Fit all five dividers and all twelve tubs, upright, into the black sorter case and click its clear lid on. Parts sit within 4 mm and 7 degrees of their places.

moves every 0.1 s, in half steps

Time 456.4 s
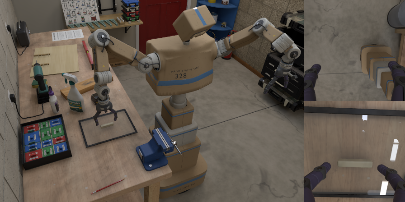C539 R436758521501600501592499539091t500446646i500553647e432645557 L677705537500600500408500461126t500575646i500426647e657638588

hold
R501498503
R504506501
R504514499497498501500
R504520501
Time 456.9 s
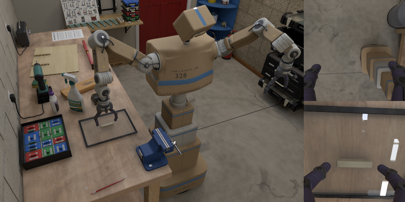C539 R436760521500600500592500540091t500445646i500553647e431646556 L677705537500600500408500461126t500575646i500426647e657638588

R503522503
R501516503
R501510503
R499504502
hold
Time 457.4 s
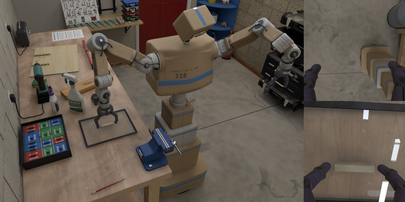C539 R436764521500600499592500540091t500445646i500553647e429649554 L677705537500600500408500461126t500575646i500426647e657638588

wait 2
Rt500507500i500496500
hold
Rt500505500i500496500
Ri500496500
Ri500496500
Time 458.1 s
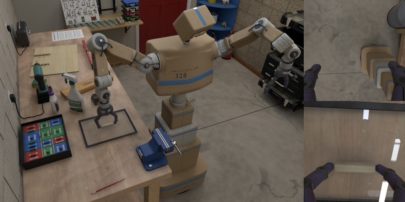C539 R436764521500600499592500540079t500452646i500548647e429649554 L677705537500600500408500461126t500575646i500426647e657638588

Rt500501500i500496500
Rt500502500i500496500
R501496503t500503500i500501500
Rt500499500i500500499
Rt500508500i500485499
Rt500518498i500471496
Rt500526496i500462492
R501488503
R501472503t500527495i500461491
